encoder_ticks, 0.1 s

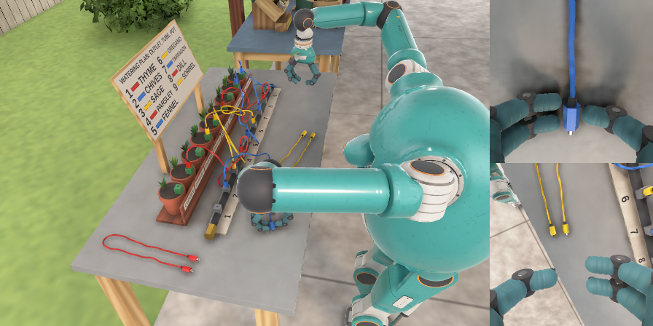R joints 51 103 -29 112 107 -93 50, 370 -423 225, 1 1 -100, 94 -35 0, 26, tips 0 -22 129, 12 21 131, -12 21 130. L joints 105 43 -110 111 -93 55 -72, 390 85 -1, 1 0 -100, -94 -33 -1, 19, tips 0 19 129, 12 -17 131, -12 -18 130. Torso joints 470. Base. Camera 198 842 933, 25 -72 -65, -96 -25 -8
2633,3220,1721,3319,3262,988,2618,26,0,-22,129,12,21,131,-12,21,130,3245,2542,796,3314,985,2668,1227,19,0,19,129,12,-17,131,-12,-18,130,470,0,0,2048

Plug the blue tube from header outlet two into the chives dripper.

2632,3221,1721,3319,3262,988,2618,26,0,-22,129,12,21,131,-12,22,131,3245,2542,796,3314,985,2669,1227,13,0,17,129,12,-13,131,-12,-13,130,470,0,0,2048
